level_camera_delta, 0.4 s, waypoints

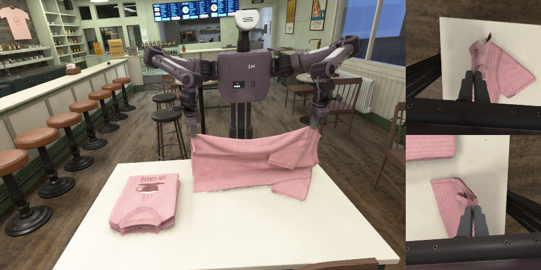R -78 471 1038, 0 97 24, -1 -24 97, 4. L 515 469 1050, 0 97 24, 1 24 -97, 3. Base. Camera 752, -3 42 91, 100 7 0

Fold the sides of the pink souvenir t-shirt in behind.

R501509499500500500498 L502511500500500500498 B500500500
